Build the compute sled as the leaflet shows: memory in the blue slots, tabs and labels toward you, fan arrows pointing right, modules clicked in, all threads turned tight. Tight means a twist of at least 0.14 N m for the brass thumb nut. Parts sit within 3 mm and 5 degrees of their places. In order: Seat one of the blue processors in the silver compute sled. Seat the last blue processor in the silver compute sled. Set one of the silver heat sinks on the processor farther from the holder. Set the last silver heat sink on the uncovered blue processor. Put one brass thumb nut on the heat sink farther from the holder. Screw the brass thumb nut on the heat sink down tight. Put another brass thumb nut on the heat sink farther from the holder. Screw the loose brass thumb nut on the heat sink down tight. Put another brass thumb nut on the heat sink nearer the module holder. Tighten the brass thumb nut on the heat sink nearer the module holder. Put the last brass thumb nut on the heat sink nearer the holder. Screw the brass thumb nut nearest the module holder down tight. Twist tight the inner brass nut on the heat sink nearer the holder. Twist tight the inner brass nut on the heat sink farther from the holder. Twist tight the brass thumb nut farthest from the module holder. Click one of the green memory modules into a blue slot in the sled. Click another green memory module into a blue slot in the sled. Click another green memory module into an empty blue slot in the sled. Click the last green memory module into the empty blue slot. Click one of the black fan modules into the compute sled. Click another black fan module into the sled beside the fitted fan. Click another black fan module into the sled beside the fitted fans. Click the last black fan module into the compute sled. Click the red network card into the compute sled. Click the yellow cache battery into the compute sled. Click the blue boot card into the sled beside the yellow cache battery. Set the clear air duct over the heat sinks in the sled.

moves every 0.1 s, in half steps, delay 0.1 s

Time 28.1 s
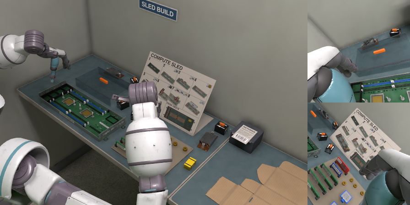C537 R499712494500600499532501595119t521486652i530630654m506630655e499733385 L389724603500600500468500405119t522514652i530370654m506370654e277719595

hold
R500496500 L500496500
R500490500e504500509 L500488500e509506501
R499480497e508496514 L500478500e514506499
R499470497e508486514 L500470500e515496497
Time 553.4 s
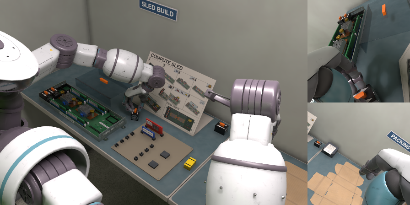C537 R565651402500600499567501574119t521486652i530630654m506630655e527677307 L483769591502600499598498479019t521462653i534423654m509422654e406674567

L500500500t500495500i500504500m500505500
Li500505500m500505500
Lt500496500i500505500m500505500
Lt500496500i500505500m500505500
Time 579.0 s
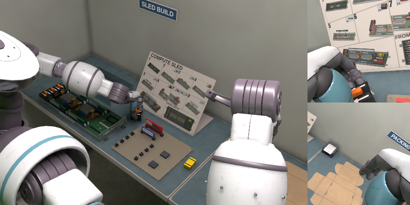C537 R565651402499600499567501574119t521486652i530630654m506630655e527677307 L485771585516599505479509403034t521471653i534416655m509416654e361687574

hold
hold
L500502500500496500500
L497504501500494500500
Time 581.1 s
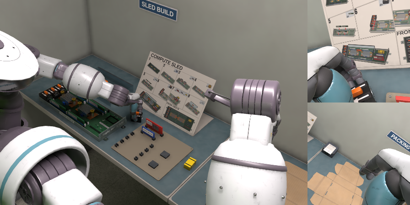C537 R565651402500600499567501574119t521486652i530630654m506630655e527677307 L485774586517598505482508402038t521473653i534414655m509414654e361689574

Lt500505500i500493500m500494500
Li499495500m500495500
Lt501501500
L500496500t501499500
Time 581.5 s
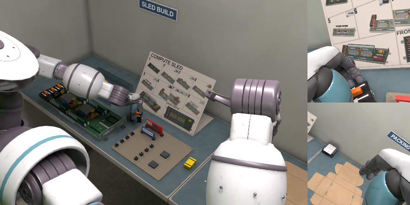C537 R565651402500600499567501574119t521486652i530630654m506630655e527677307 L485774586517598505482508402048t521477653i534408655m509408654e361689574

L500488500
L500478500
L500464500e500478504
L500460500
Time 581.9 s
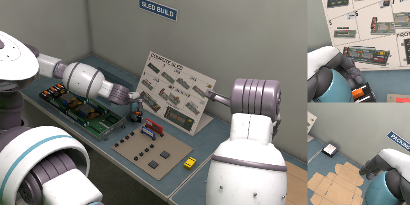C537 R565651402500600499567501574119t521486652i530630654m506630655e527677307 L485772586517598505482508402048t521476653i533408655m509408655e361688574

L500466500
L500480500
hold
L500500500
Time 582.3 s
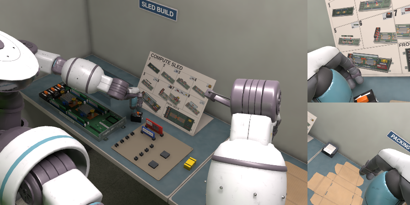C537 R565651402500600499567501574119t521486652i530630654m506630655e527677307 L485764586517598505482508402048t521476653i533408655m509408655e360685575

hold
hold
L500496500499504502500t500498500i500503500m500503500
L503492499499512502500t500494500i500507500m500506500
L503488499500520500500t500491500i500510500m500509500
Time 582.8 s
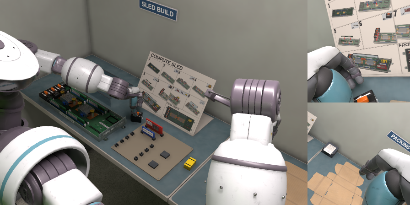C537 R565651402500600499567501574119t521486652i530630654m506630655e527677307 L485764586516599505481508402047t522476653i533408655m509408655e360684575

L503484499502526501500t500489500i500511500m500511500
L503480499501532503500t500491500i500506500m500505500e476476502
L505480499499536502500t500498501i500504500m500505500e476472502
L504482500497536501500t500498500
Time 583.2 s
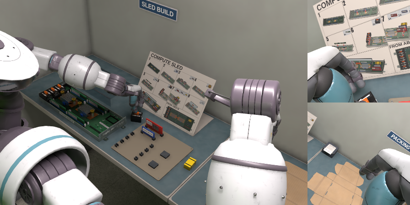C537 R565651402500600499567501574119t521486652i530630654m506630655e527677307 L486760585515599502459508409023t522464653i533420655m509419655e354679575

L503486499497536501500i500503499m500502499
L504486500499536502500t500492498i500505499m500505499
L502492501499536502500t500499500i500499500m500500501
L502494501499536502500i500498500m500499500e486478501
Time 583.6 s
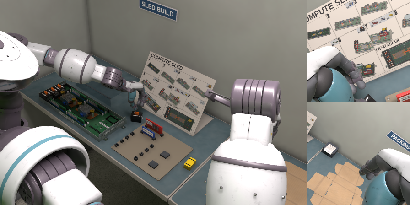C537 R565651402500600499567501574119t521486652i530630654m506630655e527677307 L486758585513599497436506423015t522460652i533425654m509424654e350676576

L502494501499536502500m500498500
L502494501500536500500
L500498500500534500500
L500498500499534502500
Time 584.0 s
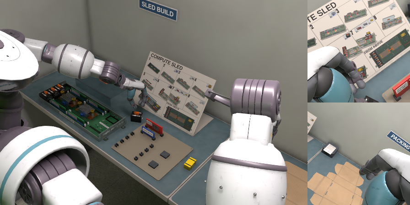C537 R565651402500600499567501574119t521486652i530630654m506630655e527677307 L487757585511599494418506444020t522462653i533422654m509422654e348672576

L501498503501536503500e506474501
L501498503501536503500
L502500501499536502500
L500502500500536500500
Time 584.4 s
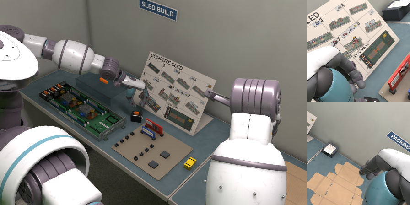C537 R565651402500600499567501574119t521486652i530630654m506630655e527677306 L487756585507599493405504468020t522462653i533422654m509422654e349667576

L502498501502536501500
L502498501501536503500
L501500498501536503500e513514501
L501502498502536501500
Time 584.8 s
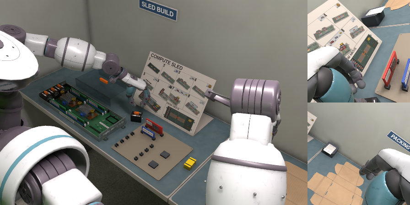C537 R565651402500600499567501574119t521486652i530630654m506630655e527677306 L487756585504600492400504491020t522462653i533422654m509422654e351669576

L502498501502536501500
L500500500502536501500
L501500498502536501500
L501500498502536501500e526516499
